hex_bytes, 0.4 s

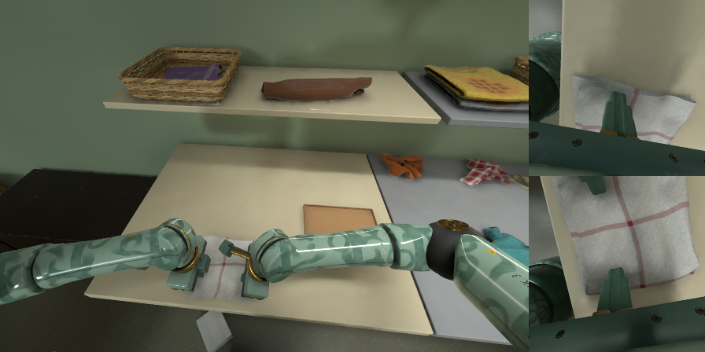R -48 568 184, -34 93 11, 10 -8 99, 0. L -171 570 197, 1 100 9, 10 -9 99, 0. Base. Head 6 46. Camera 1405, 0 72 70, 100 0 0

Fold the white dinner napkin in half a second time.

7FE7C07FC811804807FEF7FB7CB7FD8337F57FCFFE800800800800800
